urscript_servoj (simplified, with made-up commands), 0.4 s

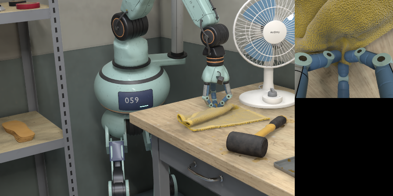R joints -31 30 107 -10 34 163, 385 251 813, 1 0 -100, -55 -83 -1, 6, tips 0 -12 142, 9 4 141, -9 4 141. Torso joints 220. Camera 1977 -165 1337, -95 11 -28, 12 99 -5
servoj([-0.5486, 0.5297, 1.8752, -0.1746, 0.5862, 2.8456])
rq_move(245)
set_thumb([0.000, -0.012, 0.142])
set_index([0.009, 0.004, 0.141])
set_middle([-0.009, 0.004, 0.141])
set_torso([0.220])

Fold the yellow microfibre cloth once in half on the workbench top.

servoj([-0.5464, 0.5392, 1.8654, -0.1743, 0.5865, 2.8429])
rq_move(222)
set_thumb([0.000, 0.010, 0.128])
set_index([-0.018, -0.010, 0.119])
set_middle([0.018, -0.010, 0.119])
